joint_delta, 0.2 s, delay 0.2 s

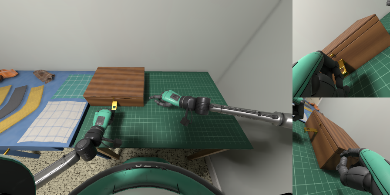R joints 63 66 -94 120 14 -7 50, 423 -76 82, 27 36 -89, 53 72 45, 0, tips 33 78 94, 29 110 122, 5 40 64, -10 38 59, -22 38 55. L joints -27 52 -25 135 134 46 -99, 365 187 51, 53 -1 -85, -85 5 -53, 0, tips 15 -31 124, 19 -33 94, 5 -40 64, -10 -38 59, -22 -38 55. Torso joints 298. Base. Head 0 48. Camera 109 0 546, 61 0 -79, 0 -100 0

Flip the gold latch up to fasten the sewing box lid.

Rt500500501m500500500r500500500l500500500 L527464491452449468533500t501494499i499504493m500500500r500500500l500500500
